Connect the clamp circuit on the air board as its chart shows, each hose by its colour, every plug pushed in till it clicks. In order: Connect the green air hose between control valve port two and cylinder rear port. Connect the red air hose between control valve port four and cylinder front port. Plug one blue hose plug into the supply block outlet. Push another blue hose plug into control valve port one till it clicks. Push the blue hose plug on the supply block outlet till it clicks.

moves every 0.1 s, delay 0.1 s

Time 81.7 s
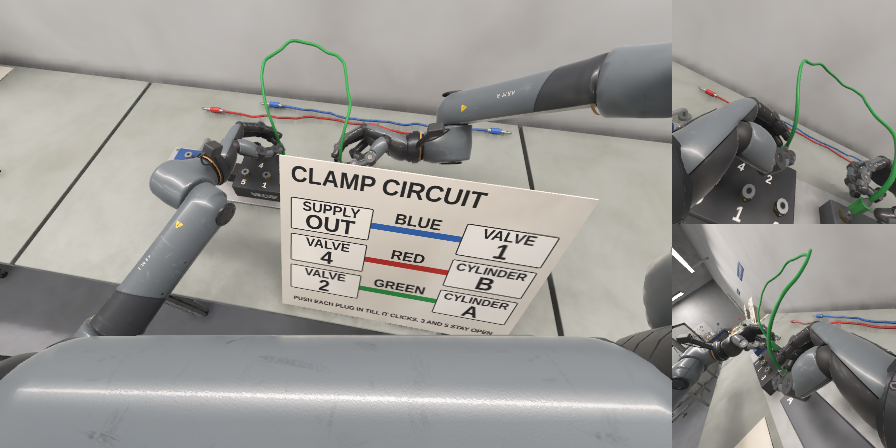C562 R506609347417532455451496587018t517530622i525565624m506565624r487541561e594533303 L469608356582546533535504407015t518468623i525436624m506437624r486457557e407606234 E500562

R500500500500500500500t500500501i500498500m500499501r500499505 Lt499501501i500502500m500501501r500503510
Rt500504500i500496500m500496500 Lt499499501i500504500m500503501
Rm500495500 Lt499498501i500504500m500504501
Rt500504500i500496500m500498500 Lt500496500i500504500m500499500
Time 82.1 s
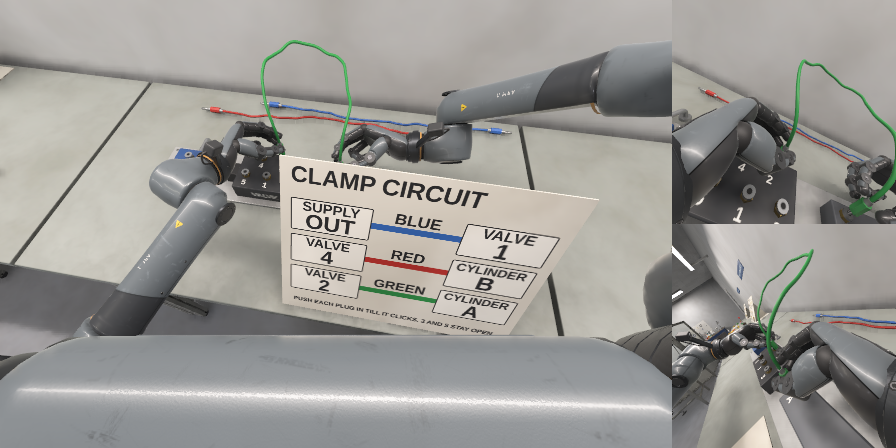C562 R506609347417532454451496587017t517530623i525563624m506564625r487540566e594533303 L469608356582546533535504407014t517468623i525438624m506438625r487460564e407606234 E500562

Rt500503500i500496500m500501500 Lt500495500i500504500m500498500
Rt500503500i500496500 Lt500495500i500504500
Rt500499500i500496500 Lt500499500i500505500
R500503500t500499500i500499500m500499500 L500503500t500501500i499506500
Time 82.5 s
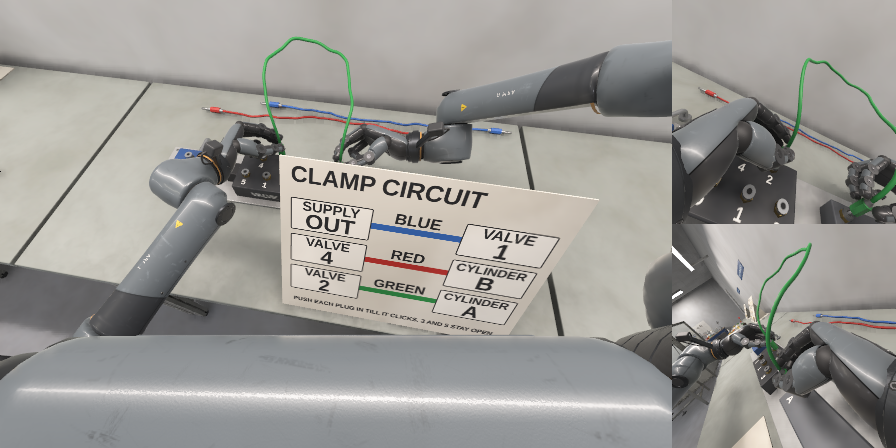C562 R506609347417532454451496587010t517534623i525559625m506564625r487540567e594533303 L469608356583546533535504407008t517464624i524442625m506437625r487460567e407606234 E500562

R499506501t501508497i500496498m500495498r500500499 L500507501i499507500
R500511501t501515495i499493497m500492497r500500497 L501513501t500498499
R501515502t501515495 L501518501t500486496i499508497m500506498r500500499
R501519502t500517495i499491497m500492497r500500497 L500522502t500476491i499514493m500511495r500500497
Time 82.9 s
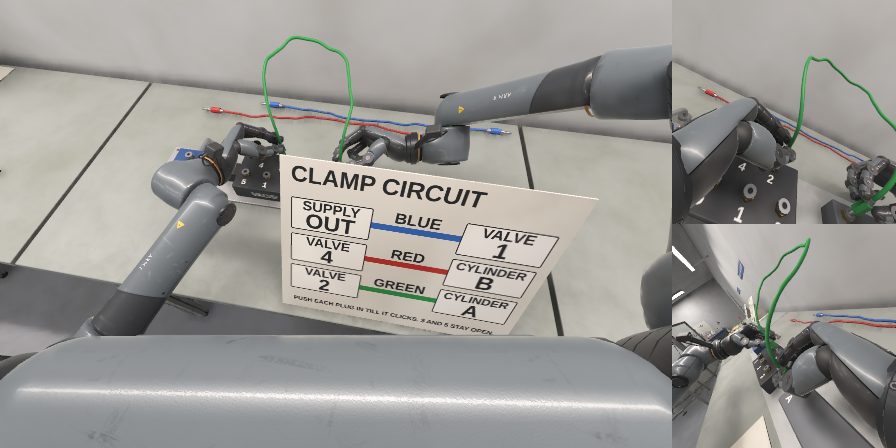C562 R505611348417532454450495587008t518535623i525558624m506562624r487540565e593536304 L469610357583545534535505407008t520465624i524444627m506437625r487460567e408606234 E500562

R501523502t501519493i499490496m500491496r500500497 L500526503t501470487i498519491m500514494
R501523503t501522492i499488496m500490496r500500497 L500526504r500500497
R501521503t501524490i499487495m500488495r500500497 L500524503m500512495r500500497
R501522503t501527488i499485494m500487495r500500497 L500524504r500500497
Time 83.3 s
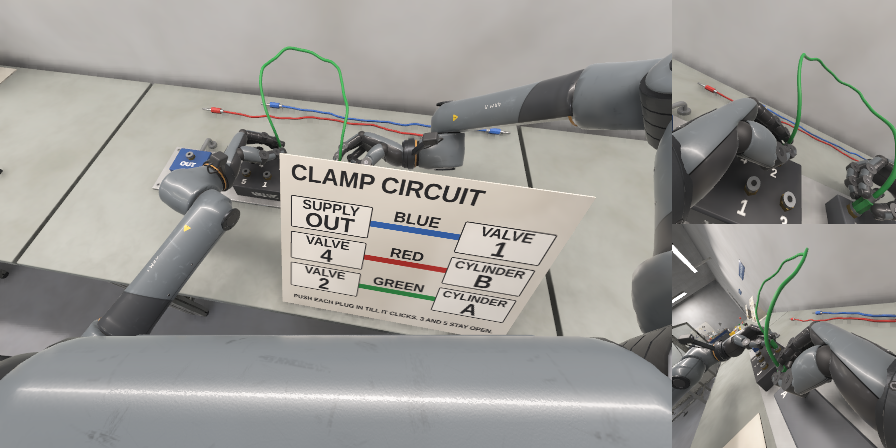C562 R505615349416531454450493587008t520536623i525559624m506561624r487540561e591541307 L468613358583544535535507407003t522461623i524442626m506440624r487460563e408607235 E500562

Lr500500497
Rr500501498
Rr500501498 Lr500499497
hold
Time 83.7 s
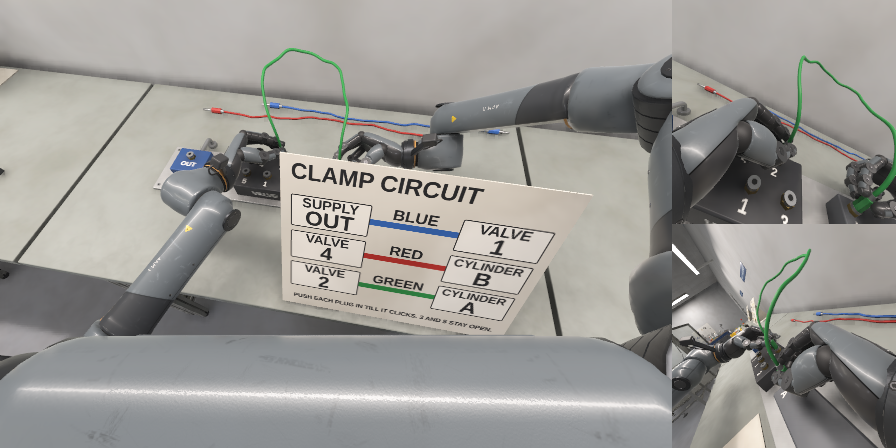C562 R505615350416530455450492587007t520536623i525559624m506561624r487541558e591541307 L468614358583543535535508407003t523460623i524442626m506440624r487460560e408607236 E500562

hold
Rr500502499 Lr500499499
Rt500525489i499486495m500488495 Lt500474488i498520492
R501515502t500513496i499493498m500494498r500501500 L500517504t499478490i499517494m500510496r500499500
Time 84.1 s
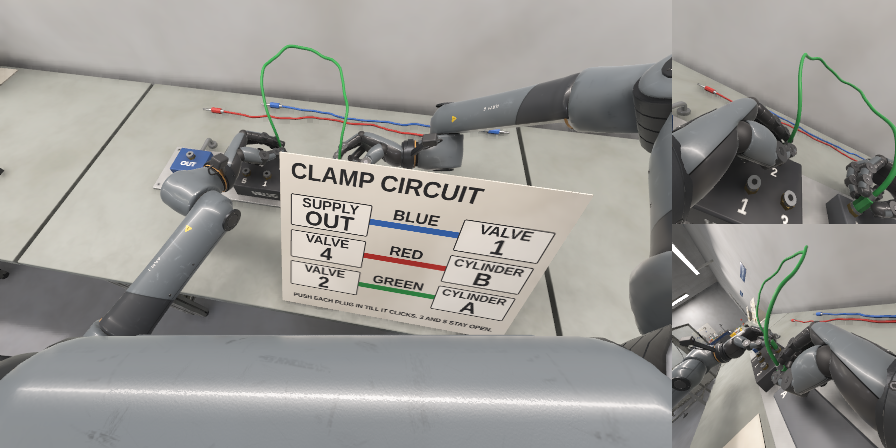C562 R505614350416530455450492587007t520536623i525559624m506561624r486543556e591541307 L468613358583543535535508407003t523460623i524441626m506440624r487458557e408607236 E500562

R500505501t500499500i500499500m500499500r500498501 L500506502t497488496i499510496m500507498r500501504
R499502500i500501500m500501500 L500502501t495505500i500496499m500499500r500500507
R499502500t500499500i500502500m500501500 Lt494513501i501495498m500494501r500500507
R500501499t500499500i500502500m500502500 L500503500t494513500i501491499m500493501r500501505
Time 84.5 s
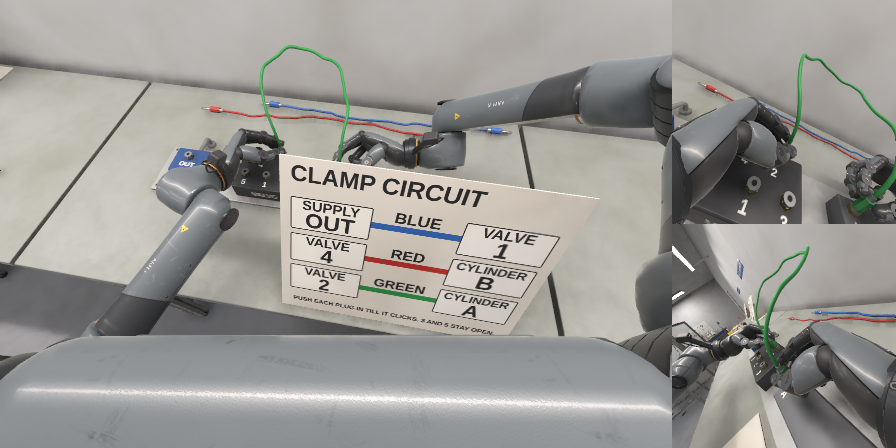C562 R505614347417532454451495587012t520533623i525561625m506562624r487541557e593538304 L468612356583545534535505407007t522463623i525440625m506439624r487458562e408607232 E500562

Rt500498500i500502500m500503500 Lt494512500m500494501r500501503
Rt498494500i501506500m500506500r500500504 Lt498504500i500497500m500498500r500501502
Ri501506499r500499505 Lt500499500
Rt497496500i500503499m500501500r500499506 Lt501498500m500501500
